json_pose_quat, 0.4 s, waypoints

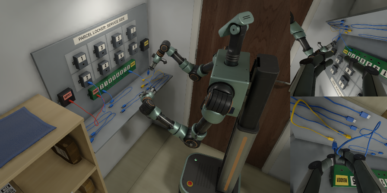R 632 -334 989, 51 5 -86, -16 99 -4, 0, tips 0 -4 145, 12 1 146, -12 4 147. L 523 8 1029, 36 -91 -22, 81 42 -41, 26, tips 0 22 145, 12 -22 147, -12 -21 146. Base. Camera 86 1007 1849, 33 -71 -62, -92 -38 -5
{"right": {"position": [0.632, -0.334, 0.989], "rotation": [0.263, -0.084, 0.961, 0.002], "gripper": 0.000, "thumb": [0.000, -0.004, 0.145], "index": [0.012, 0.001, 0.146], "middle": [-0.012, 0.004, 0.147]}, "left": {"position": [0.523, 0.008, 1.029], "rotation": [0.429, 0.291, 0.726, -0.452], "gripper": 0.026, "thumb": [0.000, 0.022, 0.145], "index": [0.012, -0.022, 0.147], "middle": [-0.012, -0.021, 0.146]}, "base": [0.000, 0.000, 0.000]}

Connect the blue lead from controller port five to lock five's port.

{"right": {"position": [0.701, -0.288, 0.922], "rotation": [0.179, -0.287, 0.940, 0.052], "thumb": [0.000, 0.011, 0.137], "index": [0.012, -0.011, 0.141], "middle": [-0.012, -0.011, 0.140]}, "left": {"index": [0.012, -0.022, 0.146]}}
